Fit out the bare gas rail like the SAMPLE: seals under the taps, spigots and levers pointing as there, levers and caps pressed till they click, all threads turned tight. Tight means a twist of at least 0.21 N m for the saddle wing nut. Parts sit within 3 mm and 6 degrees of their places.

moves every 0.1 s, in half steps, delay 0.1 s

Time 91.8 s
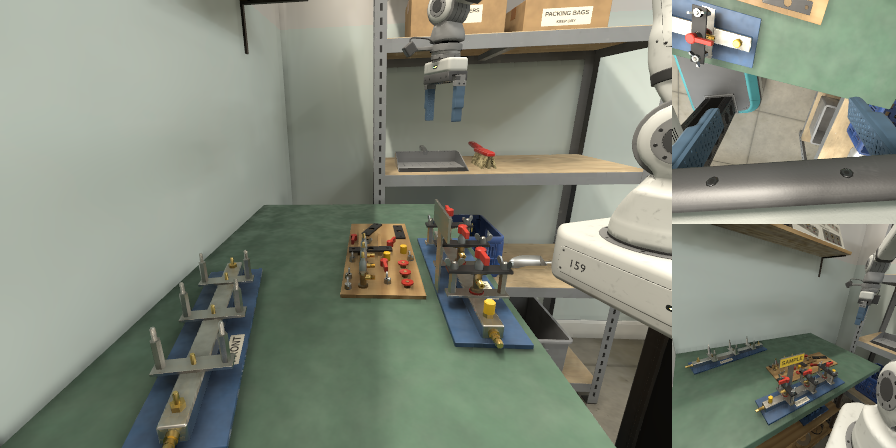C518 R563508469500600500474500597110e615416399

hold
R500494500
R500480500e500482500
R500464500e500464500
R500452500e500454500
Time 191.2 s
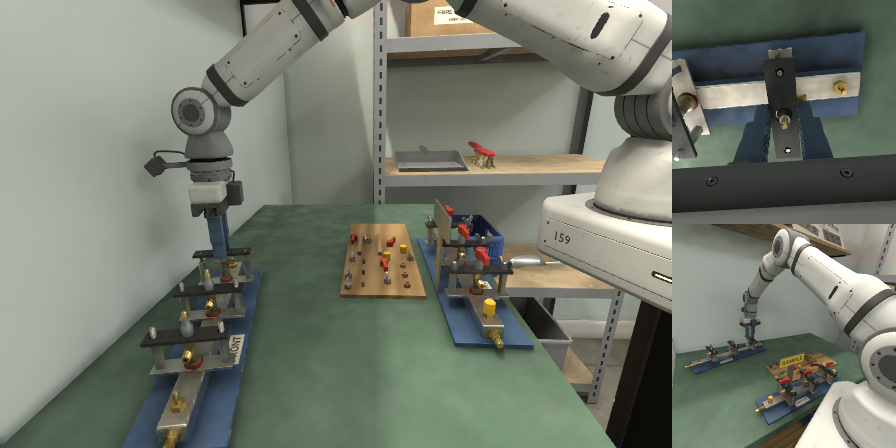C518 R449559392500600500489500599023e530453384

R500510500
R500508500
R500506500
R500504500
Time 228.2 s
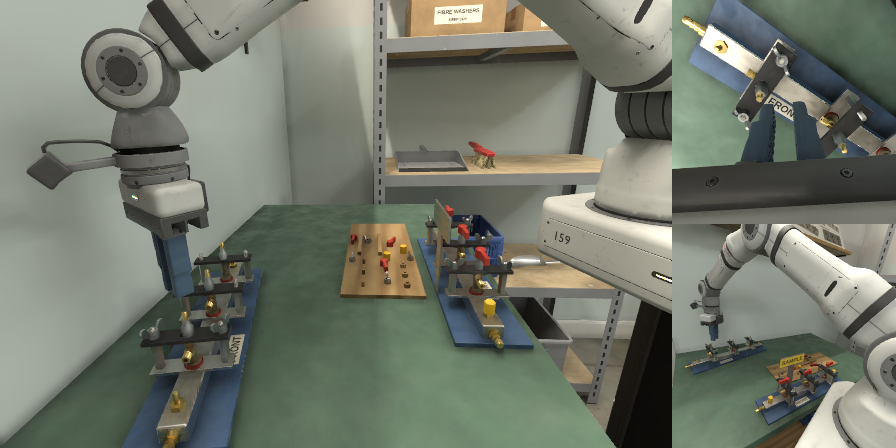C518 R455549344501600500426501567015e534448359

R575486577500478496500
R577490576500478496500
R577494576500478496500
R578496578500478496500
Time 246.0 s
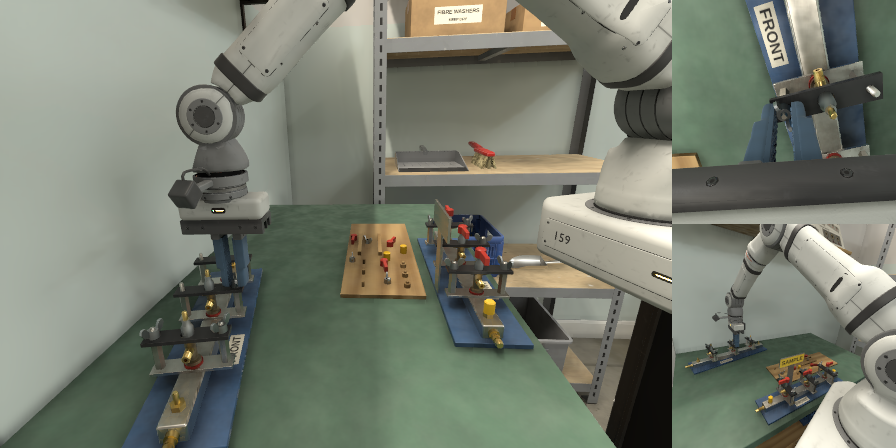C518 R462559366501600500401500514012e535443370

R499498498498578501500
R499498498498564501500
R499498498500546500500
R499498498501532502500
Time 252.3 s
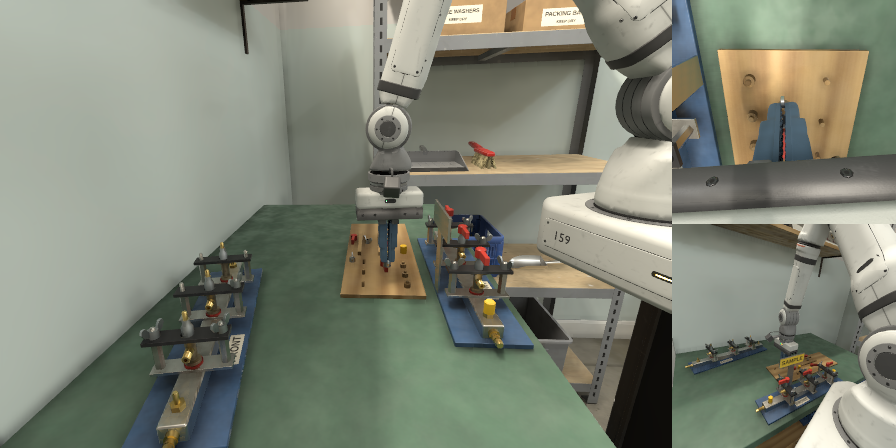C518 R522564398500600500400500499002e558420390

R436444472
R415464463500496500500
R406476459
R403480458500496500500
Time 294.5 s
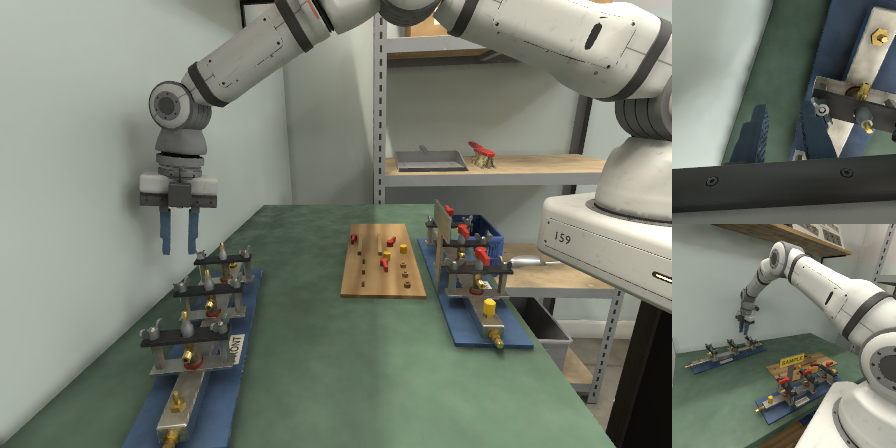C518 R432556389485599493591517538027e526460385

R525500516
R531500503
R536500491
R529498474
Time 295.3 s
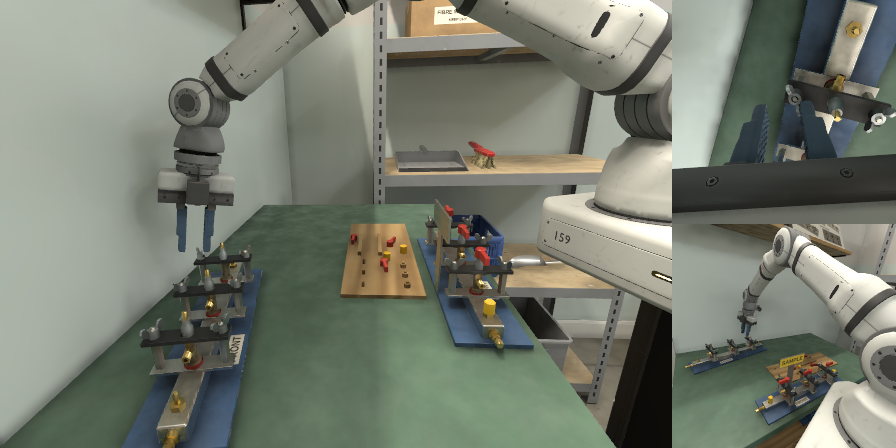C518 R439555387483598493591518538027e530452383

R470508496
R470508512
R473510526
R483510535
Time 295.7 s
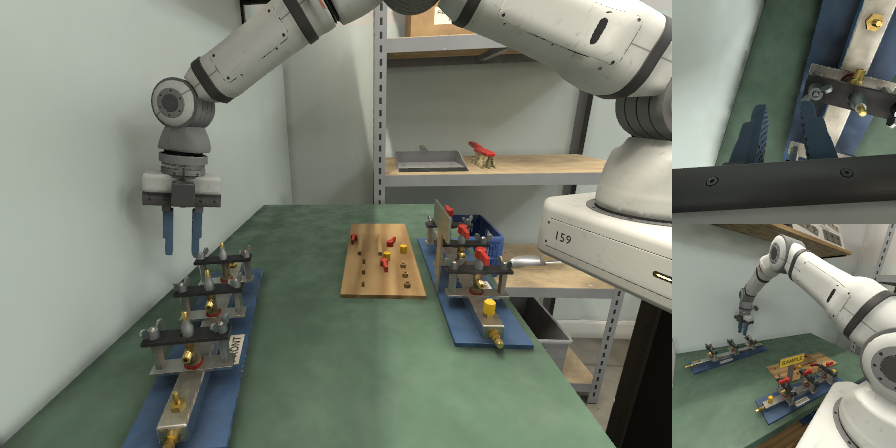C518 R434555386485599493591517538028e527458383

R496510539
R508510535
R520510523
R527510508
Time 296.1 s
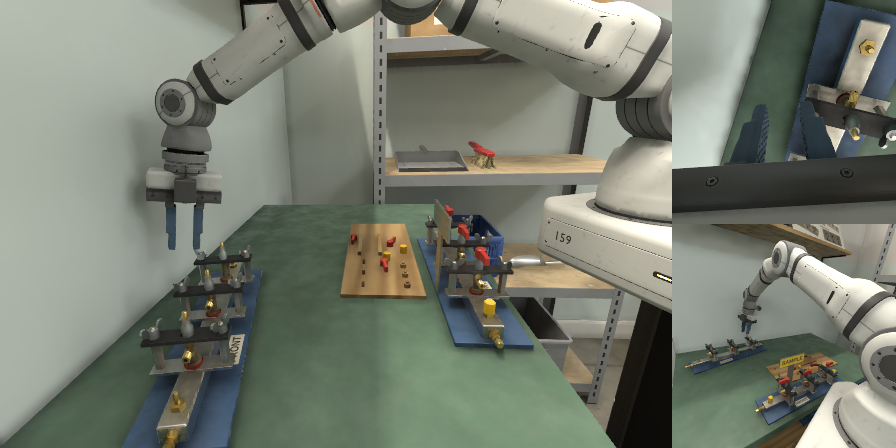C518 R434555392485599493591517538027e527459386

R531510490
R524506473
R512498464
R499496466
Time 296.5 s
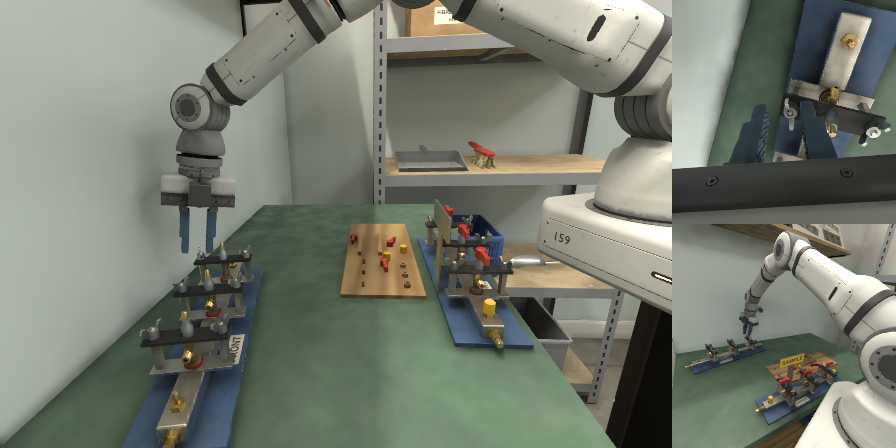C518 R439556390484599493591517538027e530453385

R487500473
R476500486
R468500500
R468500516
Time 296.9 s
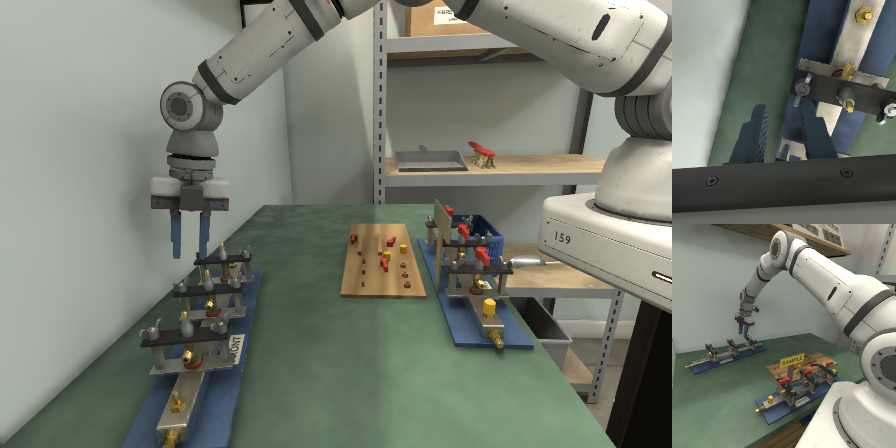C518 R437556385485599493591517538028e529455382

R474500528
R488500536
R499500539
R515500531
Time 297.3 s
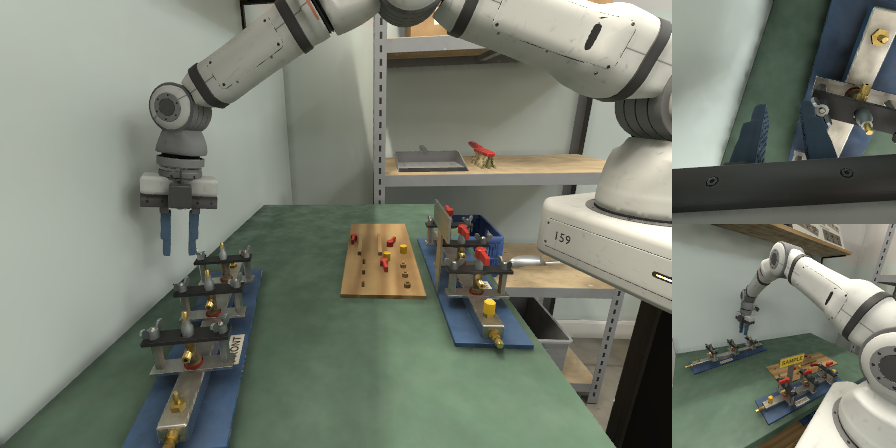C518 R432556389485599493591517538027e526460385

R525500516
R531498503
R536498491
R530498476
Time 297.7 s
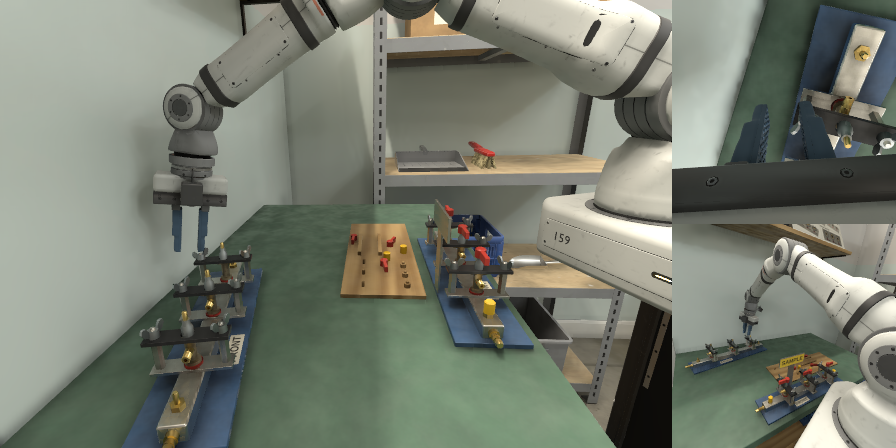C518 R436556392484598493591518538027e528456387

R521502463
R513506458
R496510463
R478508480
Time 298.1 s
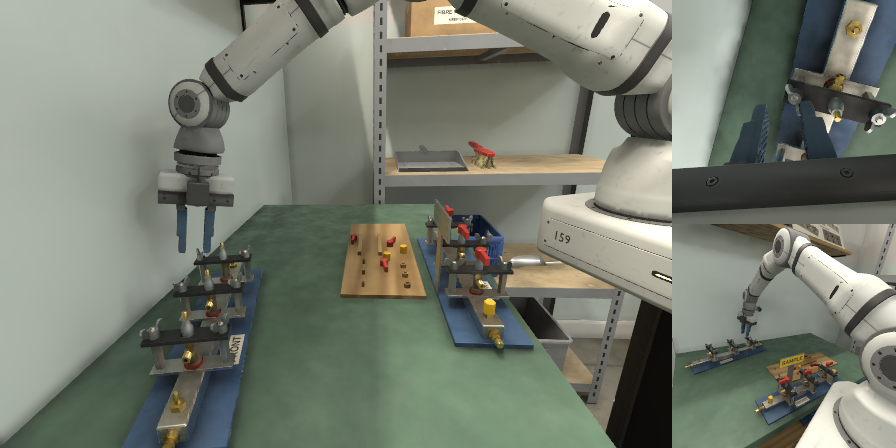C518 R439555387483598493591518538027e530452384

R470508496
R470510512
R473510526
R484510537
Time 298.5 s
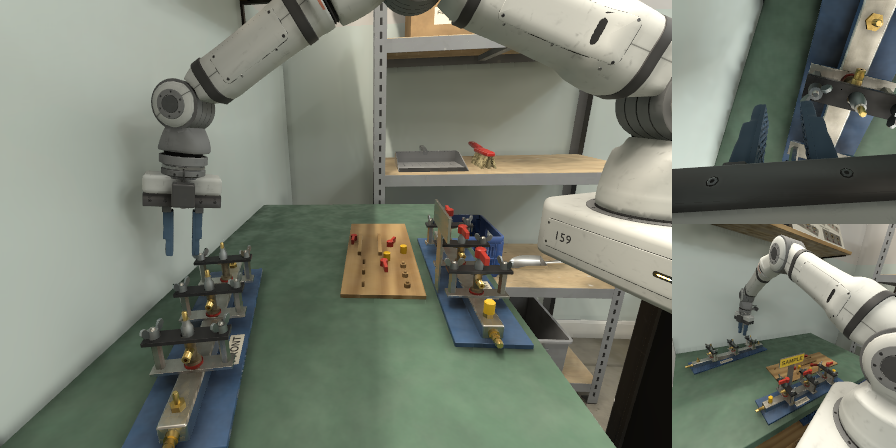C518 R435555386485599493591516538028e527458383

R495510540
R508512535503500496500
R520512523507498487500
R526514506508498482500
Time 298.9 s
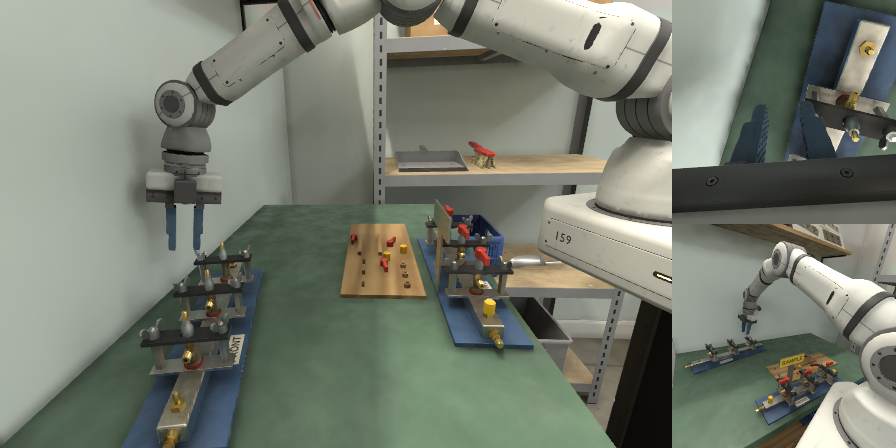C518 R434555392486599493591515538027e527460386

R529514486510500481500
R522506481509500483500
R511498487
hold
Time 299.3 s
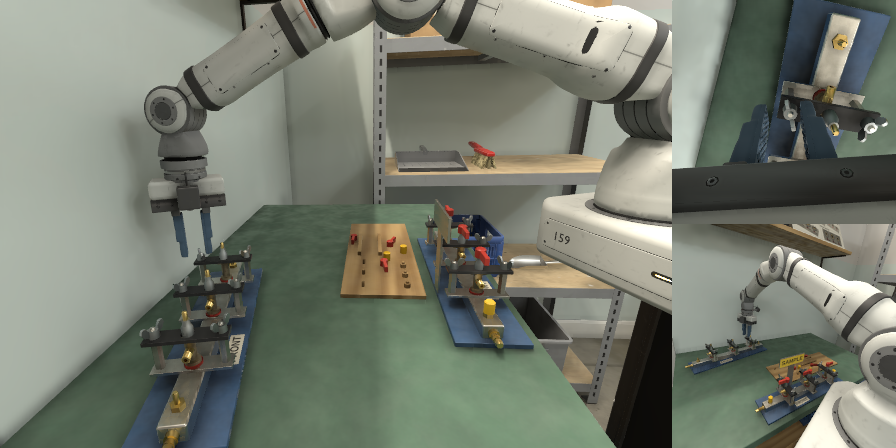C518 R439557390500600499592501539027e525463384

hold
hold
R501498490498500508500
R504496482494500515500
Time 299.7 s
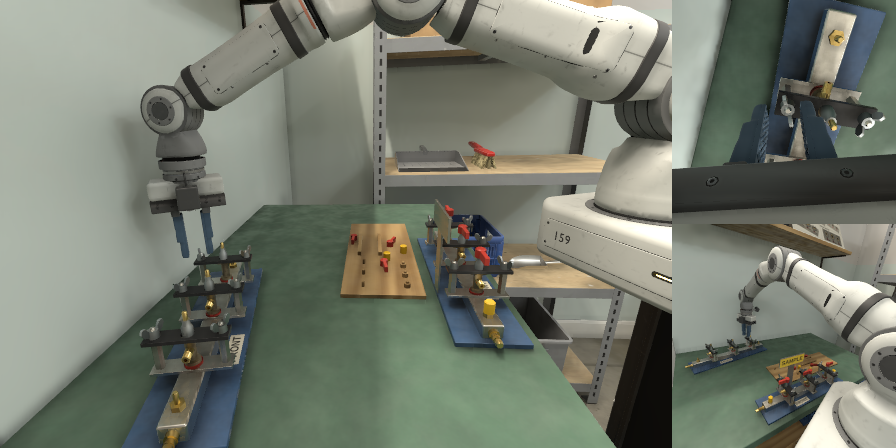C518 R440557390501600500592500539027e525463383

R502494476492500518500
R496494477492500518500
R489498484493500513500
R484498488496500509500
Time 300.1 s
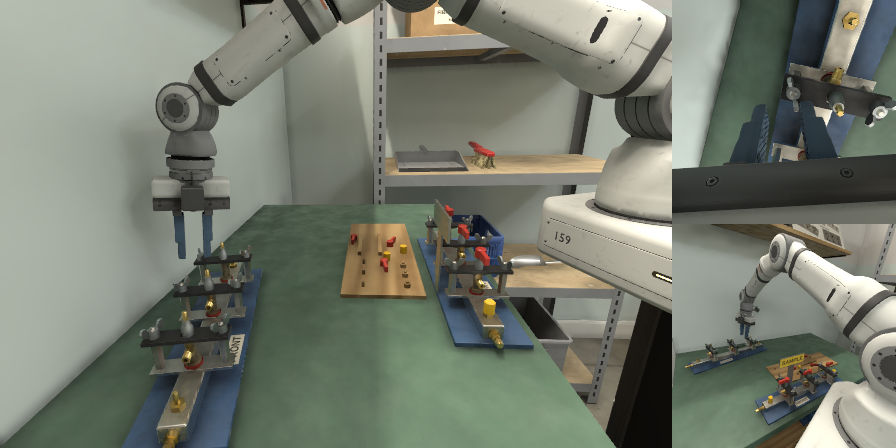C518 R439557386489599495591513538028e529455383

R480498493
R478500498499500503500
R477500508
R479500516
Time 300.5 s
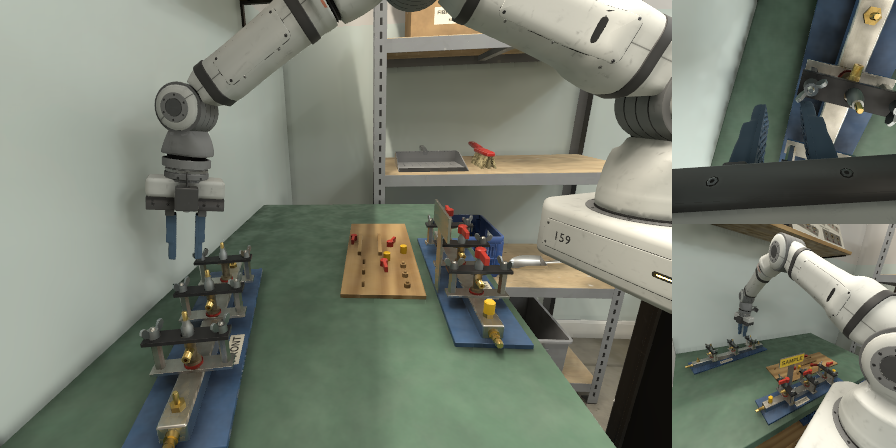C518 R436556384485599493591517538028e528456382

R484500520
R489502525
R491500528
R498500529
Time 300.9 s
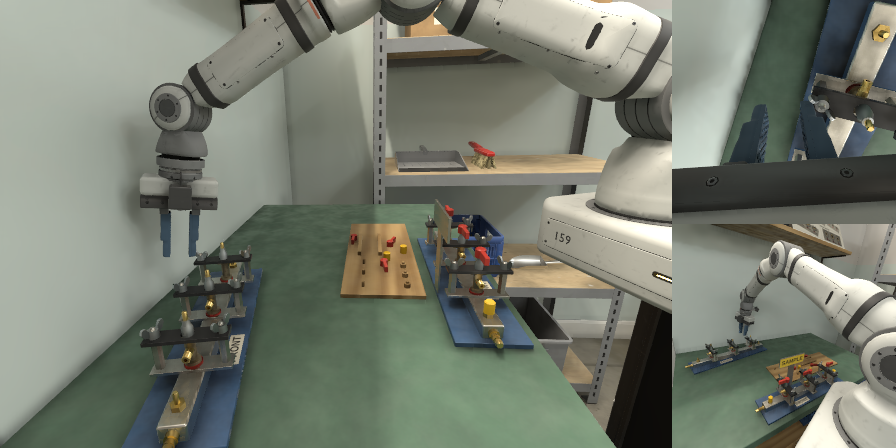C518 R433556388484599493591517538027e526460384

R508500523
R512500518
R517502514503500496500
R519502510505500493500
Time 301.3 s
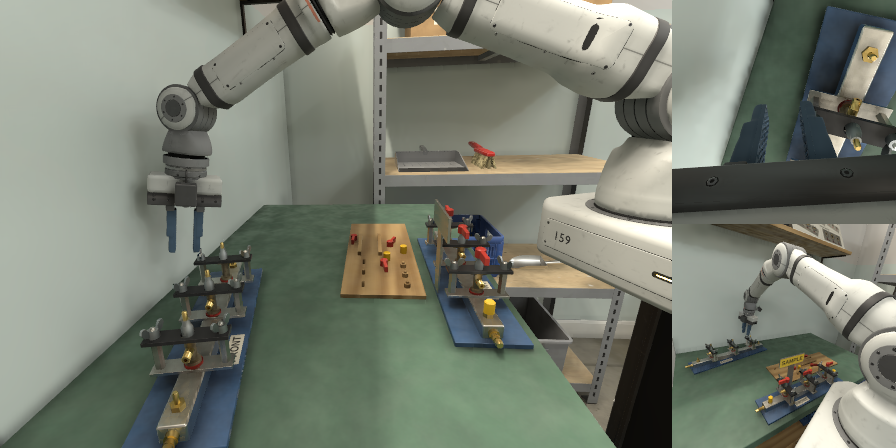C518 R433556392484598493591517538027e527460387

R523502503507498487500
R525502495506498483500
R520504487506500483500
R517504481506500483500
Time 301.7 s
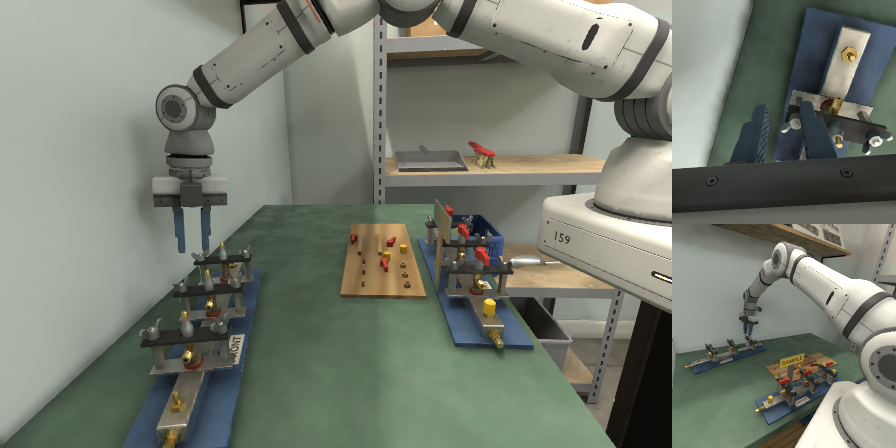C518 R437557393492600496592509539027e526460386

R512502484505500488500
hold
hold
hold
